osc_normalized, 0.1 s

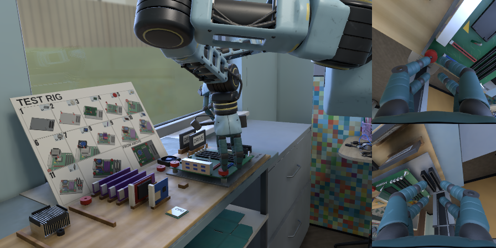R 490 -141 134, -35 14 -93, -38 -92 0, 23, tips 19 -20 131, 19 19 131, -19 19 131, -19 -19 131. L 333 109 66, -6 -4 -100, 57 -82 0, 14, tips 19 16 131, 19 -14 131, -19 -16 131, -19 15 131. Base. Camera -5 783 342, 56 -80 -22, -82 -56 -5

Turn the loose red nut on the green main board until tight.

[0.000, 0.000, 0.000, 0.000, 0.000, 0.000, 0.59, 0.000, 0.000, 0.000, 0.000, 0.000, 0.000, 0.000, 0.000, 0.000, 0.000, 0.000, 0.000, 0.023, -0.010, 0.000, 0.002, 0.001, 0.354, 0.94, 0.000, -0.049, -0.019, 0.000, 0.074, -0.027, 0.000, 0.062, -0.025, 0.000, -0.062, -0.025, 0.000, 0.000, 0.000]
